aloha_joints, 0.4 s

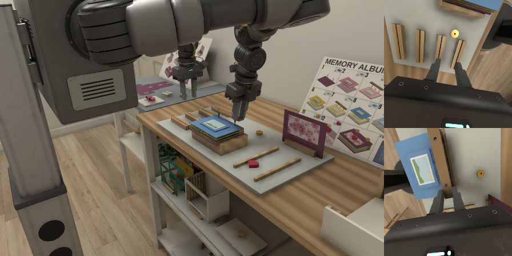R joints 97 21 -113 103 -56 4 -98, 506 -98 125, 0 22 -98, 100 0 0, 21. L joints 100 23 -114 110 -68 2 85, 480 171 133, 0 0 -100, -100 1 0, 36. Torso joints 788. Base. Camera -115 -812 512, 47 78 -41, 84 -54 -5
[1.745, 0.408, -1.981, 1.921, -1.194, 0.037, 1.481, 0.33, 1.696, 0.362, -1.967, 1.790, -0.986, 0.077, -1.716, 0.19, 0.788, 0.000, 0.000, 0.000]

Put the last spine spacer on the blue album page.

[1.745, 0.409, -1.982, 1.921, -1.194, 0.037, 1.480, 0.33, 1.682, 0.365, -1.972, 1.791, -0.974, 0.051, -1.723, 0.00, 0.788, 0.000, 0.000, 0.000]
